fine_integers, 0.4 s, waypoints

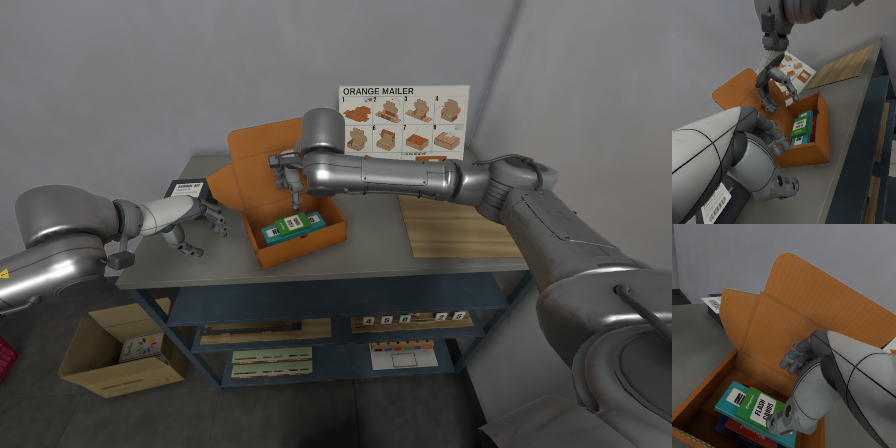R 686 -93 987, 3 15 -99, 99 12 5, 69, tips 12 8 134, 25 93 136, 7 93 135, -11 94 131. L 591 93 983, 15 -21 -97, -56 79 -26, 40, tips 14 -23 134, 25 -79 135, 6 -79 136, -12 -79 131. Base. Head -19 44. Camera 134 -26 1408, 68 -24 -69, -32 -95 0
68575,-9323,98690,-20225,-22907,-2096,6865,1165,825,13392,2465,9317,13570,705,9305,13543,-1130,9387,13139,59123,9282,98275,-9222,28927,-3824,3986,1398,-2286,13447,2481,-7886,13520,637,-7899,13554,-1165,-7946,13086,0,0,0,-3301,7594

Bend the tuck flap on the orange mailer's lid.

68789,-10381,110442,-21524,-24227,-3567,6857,1151,838,13392,2459,9301,13570,701,9281,13545,-1125,9354,13139,59138,9273,98289,-9220,28921,-3819,3970,1400,-2360,13448,2476,-7804,13567,638,-7952,13576,-1162,-7884,13082,4,7,-1,-3281,7589
